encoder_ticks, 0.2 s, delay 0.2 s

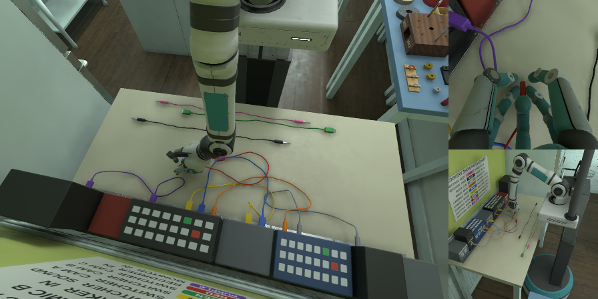R joints 5 59 114 81 -38 120, 498 -192 38, 12 -62 -77, -85 33 -40, 24, tips 0 -28 146, 27 -9 147, 7 9 149, 12 -17 93, -12 -3 150. Torso joints 856. Base. Camera 707 60 735, -39 -15 -91, -22 97 -7
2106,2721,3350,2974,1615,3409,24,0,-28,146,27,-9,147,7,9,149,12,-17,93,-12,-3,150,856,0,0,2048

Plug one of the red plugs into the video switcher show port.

2144,2776,3199,3314,1514,3099,9,0,-28,147,27,-9,146,-3,0,142,12,-17,93,-1,4,143,856,0,0,2048
